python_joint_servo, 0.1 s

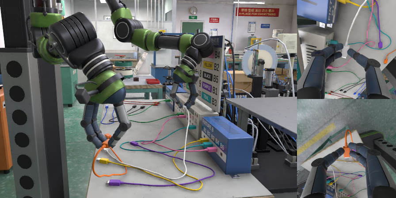R joints 53 -11 110 27 -70 137, 336 -478 174, -1 1 -100, -98 20 1, 10, tips 0 -13 144, 12 13 146, -12 14 147. L joints -24 25 61 32 -111 55, 503 -30 152, -1 -1 -100, -90 -44 1, 10, tips 0 11 144, 12 -16 147, -12 -18 145. Torso joints 816. Base. Camera 497 -982 383, -13 97 -22, 99 13 0
right.servo_j([0.917, -0.197, 1.925, 0.465, -1.215, 2.386])
right.gripper.move(0.010)
right.move_thumb(0.000, -0.013, 0.144)
right.move_index(0.012, 0.013, 0.146)
right.move_middle(-0.012, 0.014, 0.147)
left.servo_j([-0.421, 0.438, 1.073, 0.566, -1.946, 0.964])
left.gripper.move(0.010)
left.move_thumb(0.000, 0.011, 0.144)
left.move_index(0.012, -0.016, 0.147)
left.move_middle(-0.012, -0.018, 0.145)
torso.move(0.816)
base.move(0.000, 0.000, 0.000)

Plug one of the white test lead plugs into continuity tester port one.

right.servo_j([0.918, -0.202, 1.924, 0.443, -1.188, 2.415])
right.gripper.move(0.000)
right.move_thumb(0.000, 0.006, 0.135)
right.move_index(0.012, -0.004, 0.138)
right.move_middle(-0.012, -0.004, 0.139)
left.gripper.move(0.000)
left.move_thumb(0.000, -0.016, 0.128)
left.move_index(0.012, 0.009, 0.135)
left.move_middle(-0.012, 0.002, 0.137)
